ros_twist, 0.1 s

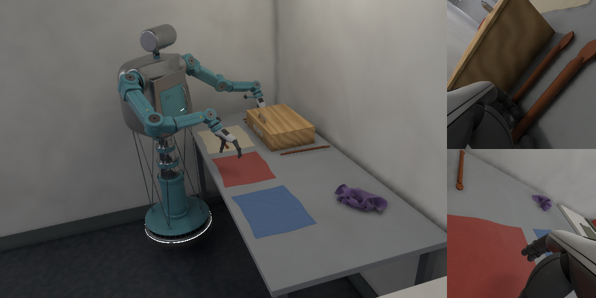R 559 -94 99, 0 0 -100, 100 0 0, 96, tips 15 -12 123, 21 106 124, 4 106 125. L 359 643 -3, 11 13 -98, -77 64 0, 17, tips 17 -24 106, 17 -69 107, 7 -44 74. Base. Camera 1529 -1486 963, -53 73 -44, 83 55 -8

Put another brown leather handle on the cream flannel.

right_twist: {linear: {x: 0.000, y: 0.000, z: 0.000}, angular: {x: 0.00, y: 0.00, z: 0.00}}
right_gripper: {position: 0.096}
right_thumb: {thumb_x: 0.000, thumb_y: 0.000, thumb_z: 0.000}
right_index: {index_x: 0.000, index_y: 0.000, index_z: 0.000}
right_middle: {middle_x: 0.000, middle_y: 0.000, middle_z: 0.000}
left_twist: {linear: {x: 0.000, y: 0.000, z: 0.000}, angular: {x: 0.00, y: 0.00, z: 0.00}}
left_gripper: {position: 0.011}
left_thumb: {thumb_x: 0.000, thumb_y: -0.025, thumb_z: 0.000}
left_index: {index_x: 0.001, index_y: 0.023, index_z: -0.002}
left_middle: {middle_x: 0.000, middle_y: 0.000, middle_z: 0.000}
cmd_vel: {linear: {x: 0.000, y: 0.000}, angular: {z: 0.00}}
